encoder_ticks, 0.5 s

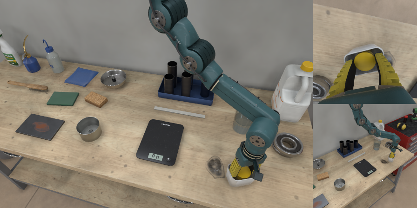R joints 22 17 15 38 0 -70 43, 366 -216 64, 0 0 -100, -91 -42 0, 53. Torso joints 633. Base. Camera 199 -655 824, -22 66 -72, 96 27 -5
2303,2241,2222,2481,2047,1248,2536,53,633,0,0,2048

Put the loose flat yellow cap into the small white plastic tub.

2303,2239,2222,2482,2047,1251,2536,68,633,0,0,2048
